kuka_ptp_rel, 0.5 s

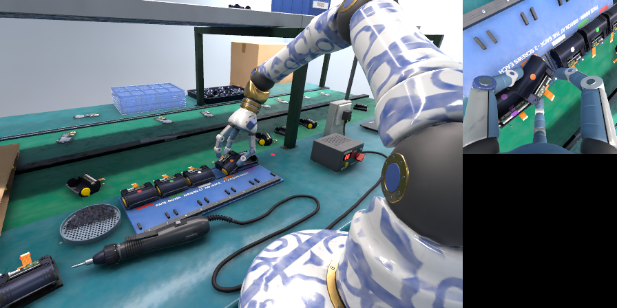R joints 48 59 36 76 -4 64 -50, 565 -141 59, 1 48 -88, 88 42 24, 62, tips 0 -39 147, 32 18 147, -36 20 147. Torso joints 479. Base. Camera 41 283 399, 69 -57 -44, -63 -78 3

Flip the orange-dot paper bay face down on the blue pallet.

PTP_REL {A1 0.09, A2 -1.27, A3 0.32, A4 -0.35, A5 0.43, A6 1.46, A7 0.38}
GRIP(46.5)
SET_thumb({thumb_x 0.0, thumb_y 2.0, thumb_z -1.5})
SET_middle({middle_x 4.0, middle_y -1.6, middle_z -0.8})
